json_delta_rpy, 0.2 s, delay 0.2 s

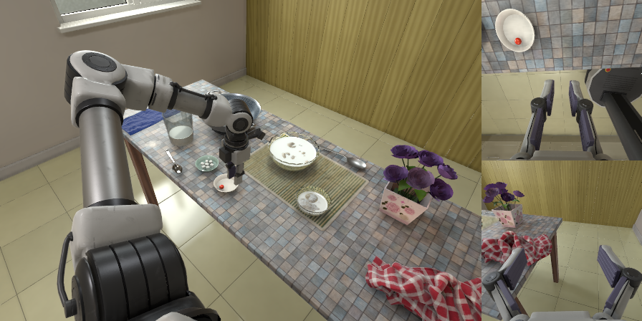R 566 -303 227, 89 44 -13, 44 -90 2, 96. L 413 554 189, -3 4 -100, 7 -100 -4, 22. Camera 103 69 768, 42 62 -67, 82 -57 0

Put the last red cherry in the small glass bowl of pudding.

{"right": {"position": {"x": 0.0, "y": 0.3, "z": 0.1}}, "left": {"position": {"x": 8.0, "y": 34.8, "z": -31.4}, "rotation": {"roll": 0.4, "pitch": -4.7, "yaw": 3.5}}}
